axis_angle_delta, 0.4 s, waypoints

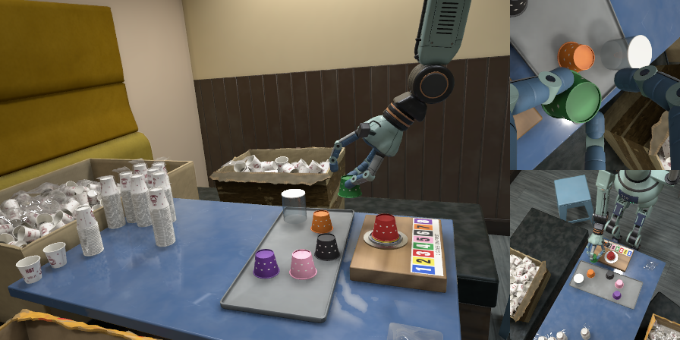R 537 32 140, 64 15 -75, 56 -76 33, 41, tips 0 -29 146, 23 14 146, -26 15 147. Camera 284 823 419, 50 -81 -29, -86 -49 -10

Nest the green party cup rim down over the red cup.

position: -6.9 5.1 -0.1; rotation: -0.09 0.01 -1.00 3.8; gripper: 4.2; thumb: 0.0 0.1 0.0; index: 0.1 0.1 0.1; middle: 0.1 -0.2 0.0
